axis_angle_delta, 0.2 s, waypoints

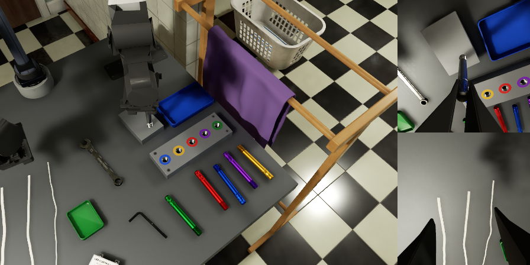R 266 -116 119, 0 -2 -100, 5 100 -2, 75. L 305 223 141, 1 0 -100, 49 87 0, 14. Camera 789 43 799, -43 31 -85, 53 85 4

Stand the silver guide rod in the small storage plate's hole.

right position: 0.0 0.0 0.0; rotation: 0.33 -0.12 0.94 0.1
left position: 0.2 0.2 0.0; rotation: 0.02 0.01 -1.00 24.1; gripper: 1.3
